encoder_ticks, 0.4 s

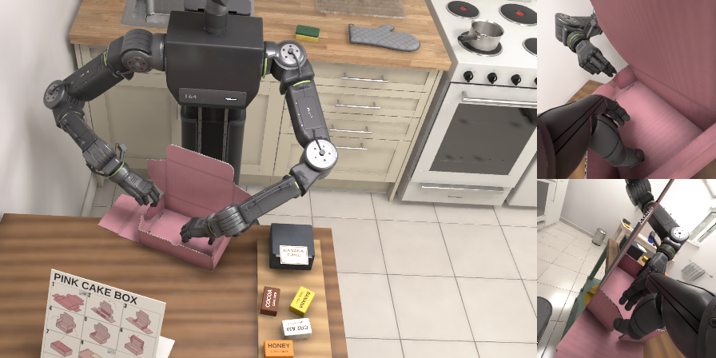R joints -10 52 -10 129 77 -61 -33, 338 -170 897, -4 20 -98, 43 89 16, 20, tips 13 23 104, 21 56 104, 6 55 105, -9 35 49, -18 33 45. L joints 66 22 -89 79 108 -64 -67, 441 -13 867, -11 2 -99, 41 91 -3, 48, tips 12 -9 104, 17 -69 105, 3 -70 105, -11 -70 102, -23 -71 91. Torso joints 770. Base. Camera 1424 27 2148, -69 9 -72, 2 99 10
1929,2635,1932,3512,2920,1359,1675,20,13,23,104,21,56,104,6,55,105,-9,35,49,-18,33,45,2796,2293,1038,2942,3275,1319,1291,48,12,-9,104,17,-69,105,3,-70,105,-11,-70,102,-23,-71,91,770,0,0,2048

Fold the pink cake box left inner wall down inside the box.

1843,2676,1986,3454,3034,1358,1558,55,13,6,105,20,74,105,6,73,106,-9,34,55,-17,33,48,2752,2266,1030,2879,3262,1342,1239,48,13,-9,104,17,-70,105,3,-70,105,-11,-70,102,-23,-71,91,770,0,0,2048
